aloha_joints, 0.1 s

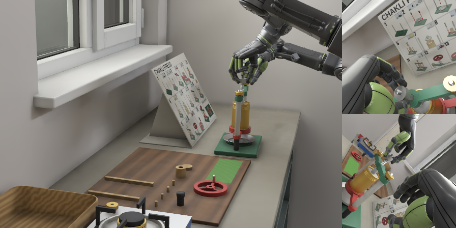R joints 53 31 -32 64 116 -84 -85, 553 -134 207, 11 59 -80, -15 80 58, 30, tips 15 25 124, 21 69 125, 4 70 125, -12 70 122, -28 72 109. L joints 114 13 -112 103 76 -91 124, 489 52 241, 4 2 -100, -81 -59 -5, 19, tips 15 -27 124, 24 -61 125, 5 -60 125, -10 -40 63, -21 -39 57. Torso joints 406. Base. Camera -393 1657 588, 57 -78 -25, -80 -59 2
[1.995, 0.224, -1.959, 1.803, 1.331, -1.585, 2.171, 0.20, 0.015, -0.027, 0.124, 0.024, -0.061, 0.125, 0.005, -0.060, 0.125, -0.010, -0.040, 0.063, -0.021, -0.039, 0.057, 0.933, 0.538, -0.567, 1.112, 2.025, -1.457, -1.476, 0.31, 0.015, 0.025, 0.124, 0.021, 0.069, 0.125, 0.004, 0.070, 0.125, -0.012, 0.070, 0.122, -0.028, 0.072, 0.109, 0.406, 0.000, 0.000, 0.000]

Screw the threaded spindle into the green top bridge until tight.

[2.009, 0.401, -1.973, 1.966, 1.145, -1.300, 1.790, 0.04, 0.017, -0.053, 0.115, 0.022, -0.047, 0.120, 0.006, -0.047, 0.119, -0.010, -0.040, 0.061, -0.020, -0.040, 0.055, 0.934, 0.538, -0.568, 1.109, 2.025, -1.459, -1.477, 0.32, 0.015, 0.025, 0.124, 0.021, 0.070, 0.125, 0.004, 0.070, 0.125, -0.012, 0.070, 0.122, -0.028, 0.072, 0.109, 0.406, 0.000, 0.000, 0.000]
